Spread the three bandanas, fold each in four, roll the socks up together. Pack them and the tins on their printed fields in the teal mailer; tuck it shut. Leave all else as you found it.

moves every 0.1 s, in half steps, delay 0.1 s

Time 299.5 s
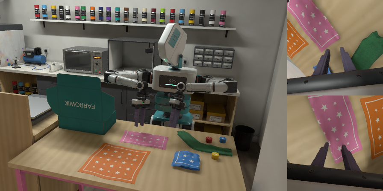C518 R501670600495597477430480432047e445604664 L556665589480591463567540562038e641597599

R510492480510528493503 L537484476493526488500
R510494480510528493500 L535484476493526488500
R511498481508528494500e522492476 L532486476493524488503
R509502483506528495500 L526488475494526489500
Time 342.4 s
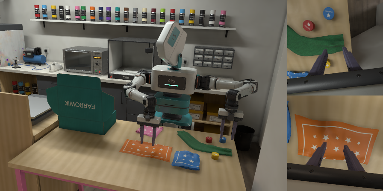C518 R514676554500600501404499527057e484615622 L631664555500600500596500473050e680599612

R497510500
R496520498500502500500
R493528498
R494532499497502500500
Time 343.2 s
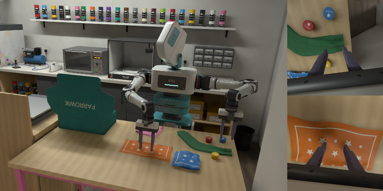C518 R513685554500600499404500528057e483620623 L631664555500600500596500473050e680598612

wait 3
R500504500
R500506500
R500508500
hold
R500510500500500500493
R499510498
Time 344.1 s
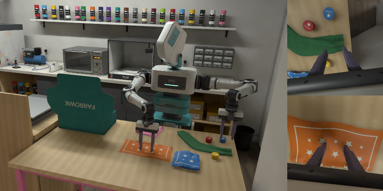C518 R513686553500600499404500528057e483620623 L631663555500600500596500473050e680598612

R499510498502500499490
R499510496502500499490
R499510496500500500490
R498510497500500500490
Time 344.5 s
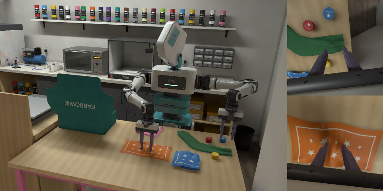C518 R513686553500600500404500528044e484620623 L631663555500600500596500473050e680598612

R499510498500500500490
R499510498
R498512497500500500490
hold
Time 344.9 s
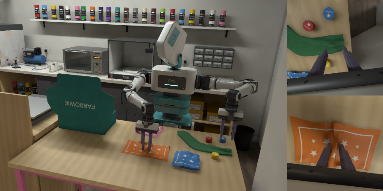C518 R513686553500600499404500528028e484620622 L631663555500600500596500473050e680598612

R498510497500500500491
R498510497500500500491
R498512497500500500494
R498512497500502500494
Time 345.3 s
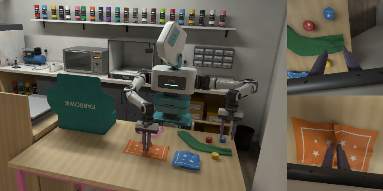C518 R513686552500600499404500528012e485620622 L631663555500600500596500473050e680598612

R498512497501502502495
R499512498501500502495
R499512498
hold
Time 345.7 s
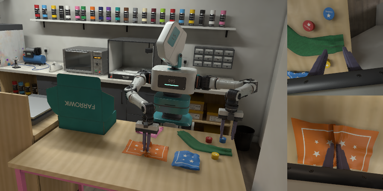C518 R513686552500600500404500528009e486620622 L631663555500600500596500473050e680598612

hold
R499502498
R499492498
R499476498
R500460500
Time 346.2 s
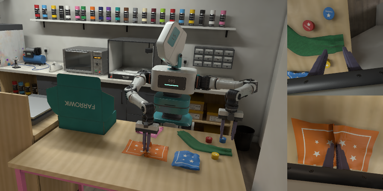C518 R512685551499600500404500528008e486619622 L631664555500600500596500473050e680599612

R500450497
R500446497500496500500
R502446493499492498500
R500448490498488501500
